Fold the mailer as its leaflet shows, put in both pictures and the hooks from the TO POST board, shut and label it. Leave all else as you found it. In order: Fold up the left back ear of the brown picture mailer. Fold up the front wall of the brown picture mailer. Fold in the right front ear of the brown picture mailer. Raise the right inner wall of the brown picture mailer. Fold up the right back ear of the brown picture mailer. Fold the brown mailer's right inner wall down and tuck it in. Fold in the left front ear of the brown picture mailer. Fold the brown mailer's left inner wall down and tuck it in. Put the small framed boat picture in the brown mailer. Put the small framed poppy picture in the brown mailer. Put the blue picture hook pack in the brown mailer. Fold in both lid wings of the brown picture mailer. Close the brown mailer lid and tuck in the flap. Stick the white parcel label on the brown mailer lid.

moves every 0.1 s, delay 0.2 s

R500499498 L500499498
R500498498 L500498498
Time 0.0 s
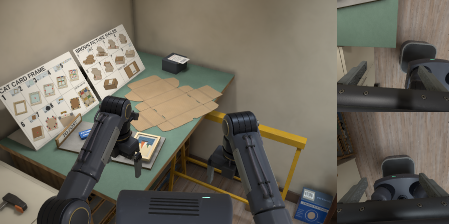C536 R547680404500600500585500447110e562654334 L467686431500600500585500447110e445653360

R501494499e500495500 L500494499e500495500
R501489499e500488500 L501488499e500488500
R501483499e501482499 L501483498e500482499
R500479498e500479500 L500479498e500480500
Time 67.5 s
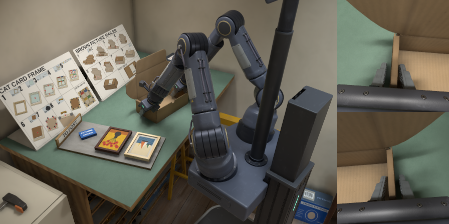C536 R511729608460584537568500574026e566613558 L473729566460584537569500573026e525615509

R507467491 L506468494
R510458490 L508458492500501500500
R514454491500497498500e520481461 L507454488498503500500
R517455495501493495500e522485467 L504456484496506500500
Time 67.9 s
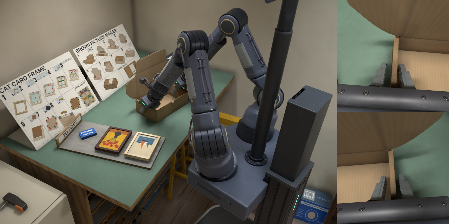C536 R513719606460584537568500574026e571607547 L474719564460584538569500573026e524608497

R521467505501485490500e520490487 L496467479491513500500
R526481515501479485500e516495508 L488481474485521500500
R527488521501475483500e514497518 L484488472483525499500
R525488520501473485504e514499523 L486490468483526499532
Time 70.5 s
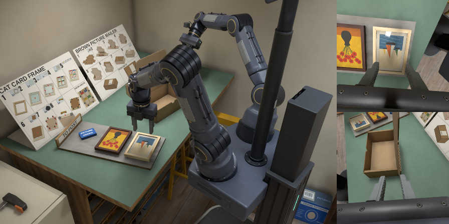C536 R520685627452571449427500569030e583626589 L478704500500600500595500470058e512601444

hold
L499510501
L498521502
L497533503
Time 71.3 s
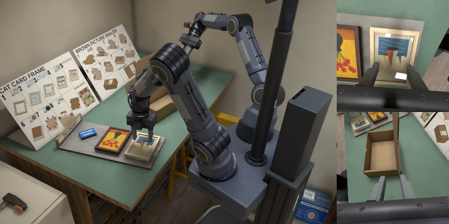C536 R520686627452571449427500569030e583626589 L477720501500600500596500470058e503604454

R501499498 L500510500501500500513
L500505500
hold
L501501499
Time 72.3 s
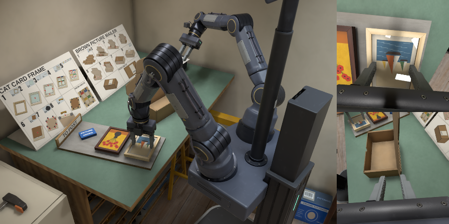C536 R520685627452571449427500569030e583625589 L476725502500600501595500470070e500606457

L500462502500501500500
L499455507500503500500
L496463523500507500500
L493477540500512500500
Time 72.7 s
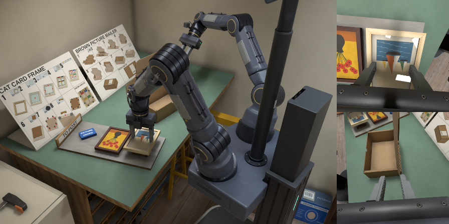C536 R520685627452571449427500569030e583625589 L476711503500600500595500469070e507603450

L491490550500515500500
L490497553500516500500
L492500553500516500500
L494501554501516501500
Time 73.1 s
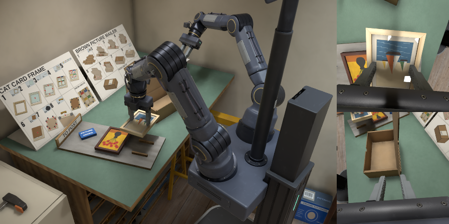C536 R520686627452571449427500569030e583625589 L472706523501600500587499450070e500606462

L501501553501513501500
L509501553501510500500
R501499499 L519500551501507500500
L526500547
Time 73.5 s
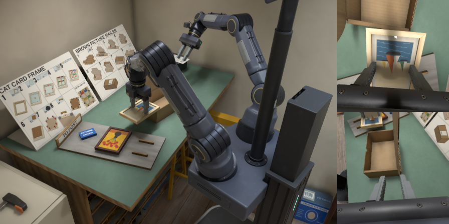C536 R520685627452571449427500569030e583625589 L473706546501600500575500434070e494613479

L531500545
L532501543500500500500
L534501543
L532501541
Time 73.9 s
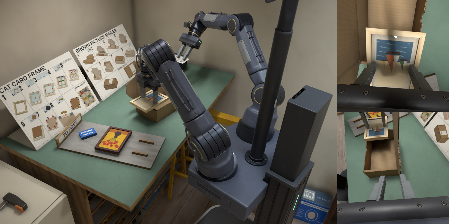C536 R520685627452571449427500569030e583625589 L485707566501600500573500432070e497618494

L527500534
L519500525
L510500513
L504499503
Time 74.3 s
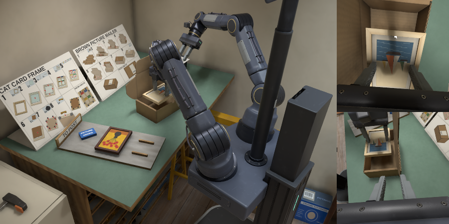C536 R520685627452571449427500569030e583625589 L496708581500600500573499432070e503624507

hold
hold
hold
hold
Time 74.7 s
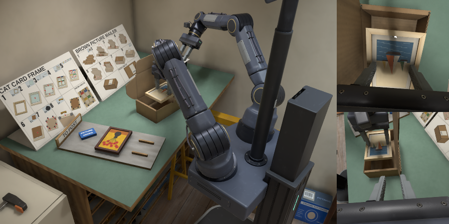C536 R520685627452571449427500569030e583625589 L497708582501600500573500432070e503624508

hold
L499498498
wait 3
L499507500
L497515500
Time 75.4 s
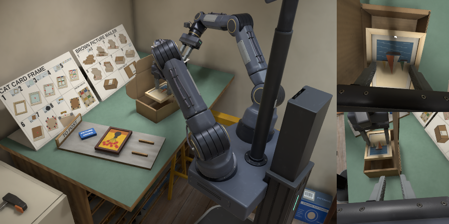C536 R520685627452571449427500569030e583625589 L497707582501600500573500432070e503624508

L497523500
L499526499
L500529499
L500528499
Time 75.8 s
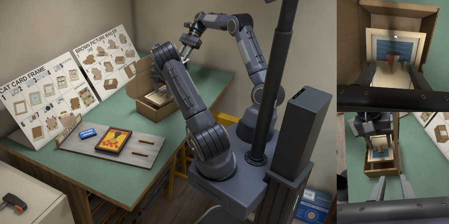C536 R520685627452571449427500569030e583625589 L496716583501600500573499432070e502627510

L500525498
L500520498
L500513498
L500508499
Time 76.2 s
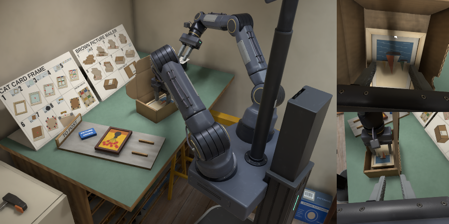C536 R520685627452571449427500569030e583625589 L496728583501600500573499432070e501632513

hold
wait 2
L500501499500500500490
hold
hold
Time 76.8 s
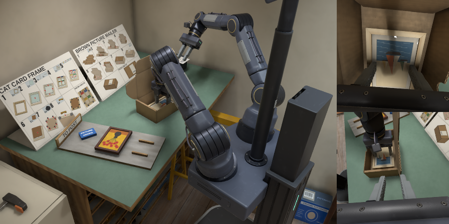C536 R520685627452571449427500569030e583625589 L496729583500600500573500432069e500633514

hold
hold
L501501498
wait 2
L501491498
L501480497
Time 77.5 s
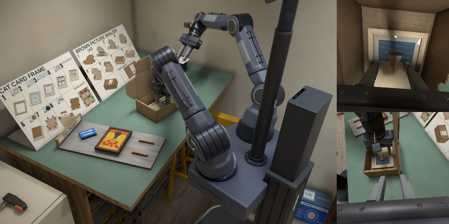C536 R520685627452571449427500569030e583625589 L496729583500600500573500432059e501633514

L501464498
L500455496
L494455489500499500500
L486464479500497500500
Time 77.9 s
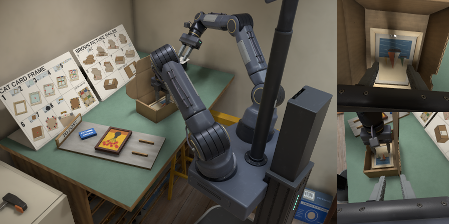C536 R520685627452571449427500569030e583625589 L496719583500600500573500432059e502627510

L475478469500496500500
L468491462500495500500
L465497459500494500500
L465497458500494500500
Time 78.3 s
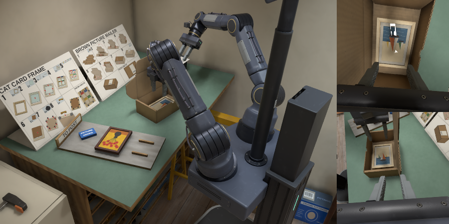C536 R520685627452571449427500569030e583625589 L489706573500600500576500435059e499619498

L466498459500494500500
L466498459500494500500
L466498458500494500500
L467498457500494500500
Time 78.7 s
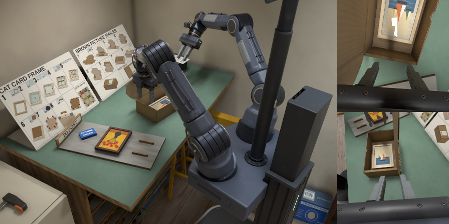C536 R520685627452571449427500569030e583625589 L474706556500600501582500442059e494615485

L469498456499493500500
L472497456499492500500
L475498453500491500500
L477498451500490500500
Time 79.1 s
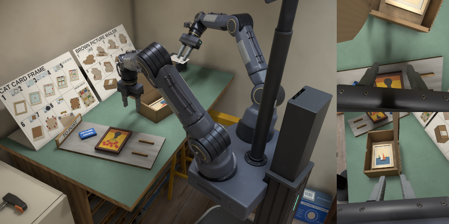C536 R520685627452571449427500569030e583625589 L459705538500600500587500451059e492613473

L480498453500490500500
L482498456500490500500
L487498467500493500500
L491499477499495500500
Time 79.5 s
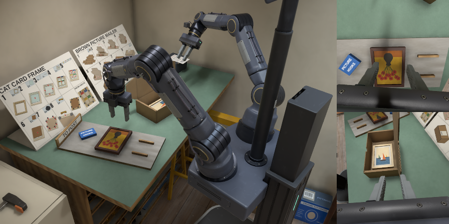C536 R520685627452571449427500569030e583625589 L449704518500600501593500464059e494610462

L496499489
hold
hold
hold
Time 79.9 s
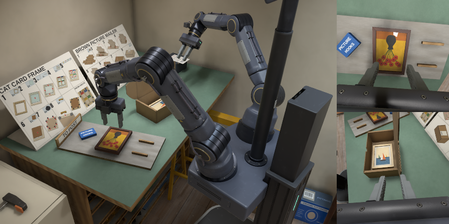C536 R520685627452571449427500569030e583625589 L446704510501600500595499470059e494609459

L501500499
L500505499
L499515500
L498526502
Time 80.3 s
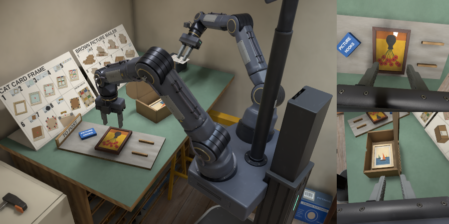C536 R520685627452571449427500569030e583625589 L446705510501600500595500470059e494610459

L498536503500499501500
L498536503
L498529502
L499519501501500500500
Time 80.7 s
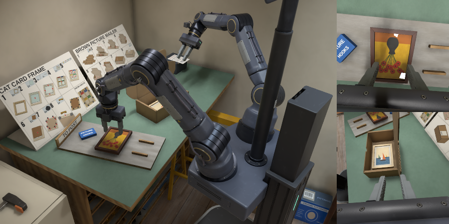C536 R520685627452571449427500569030e583625589 L445719511500600500596500470059e488614464

L500513500
L501507499500500500512
hold
L501501499
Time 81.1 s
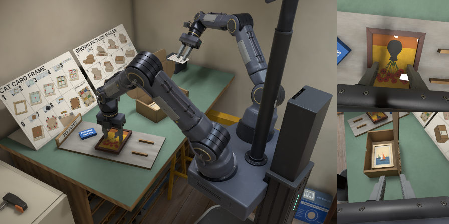C536 R520685627452571449427500569030e583625589 L444725512500600500596500470059e485617466

hold
hold
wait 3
L501491499
L501478500
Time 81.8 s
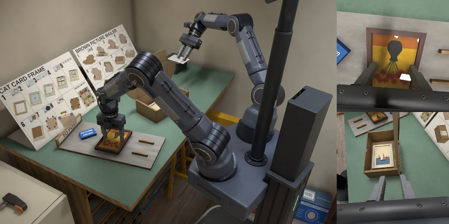C536 R520685627452571449427500569030e583625589 L444725512500600500596500470069e485617466

L502462502501501500500
L506454506501503500500
L515462518500508500500
L524476531500512500500
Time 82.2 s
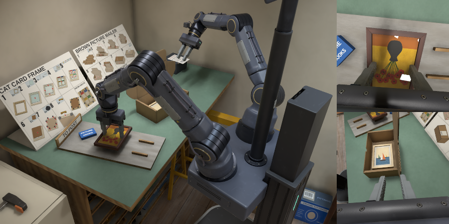C536 R520685627452571449427500569030e583625589 L445714512500600501595500469069e491612463

L530489541500515500500
L532497543500517500500
L534500544500517500500
L533501542500515500500
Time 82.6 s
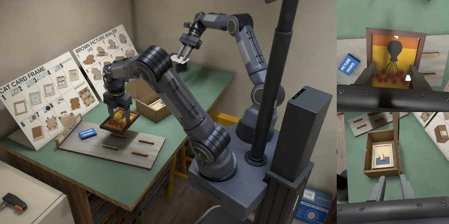C536 R520685627452571449427500569030e583625589 L455705526500600500588500452069e493611468

L534501543500512500500
L533500543501509500500
L534500544501506500500
L533501543500503500500
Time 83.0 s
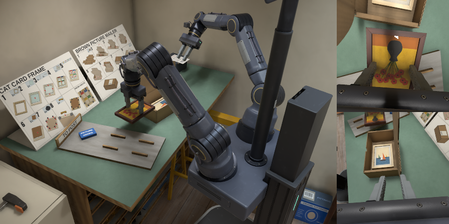C536 R520685627452571449427500569030e583625589 L469706545500600500576500435069e494614480

L532501543
L532501543
L533500542
L531500540
